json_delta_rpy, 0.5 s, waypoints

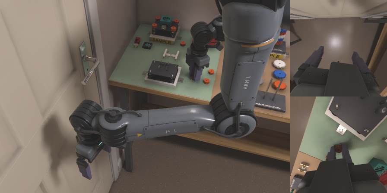R 228 -175 18, 0 0 -100, 82 -57 0, 24. L 330 380 70, 0 0 -100, 0 -100 0, 94. Base. Camera -23 729 852, 33 -61 -72, -88 -47 0

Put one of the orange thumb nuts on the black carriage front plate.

{"right": {"position": {"x": 20.2, "y": 13.0, "z": 52.5}, "rotation": {"roll": 0.1, "pitch": -0.1, "yaw": 13.5}, "grip": 0.20}}
